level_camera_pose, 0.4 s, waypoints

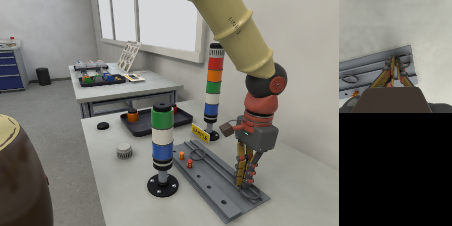R 210 373 416, -1 100 0, 28 0 -96, 5. Camera 405, 0 39 92, 100 -1 0
R553593354499600500528500404005

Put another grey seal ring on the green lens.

R539562356497600505528506404000
